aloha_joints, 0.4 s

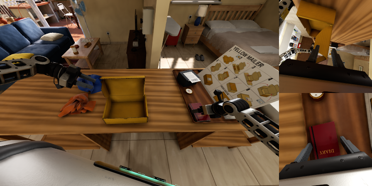R joints 27 51 -44 95 49 -59 12, 491 -286 828, 40 14 -91, 34 -94 0, 92. L joints 43 86 -62 91 148 -64 84, 401 350 1001, 22 -80 -55, 97 26 0, 40. Torso joints 478. Base. Head 14 50. Camera 115 19 1347, 63 15 -76, 24 -97 0
[0.744, 1.504, -1.074, 1.585, 2.578, -1.113, 1.467, 0.36, 0.465, 0.884, -0.761, 1.649, 0.862, -1.034, 0.207, 0.84, 0.478, 0.000, 0.000, 0.000, 0.242, 0.870]

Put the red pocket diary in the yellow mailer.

[0.744, 1.505, -1.074, 1.586, 2.578, -1.113, 1.467, 0.36, 0.461, 0.877, -0.763, 1.628, 0.861, -1.019, 0.196, 0.84, 0.478, 0.000, 0.000, 0.001, 0.240, 0.869]
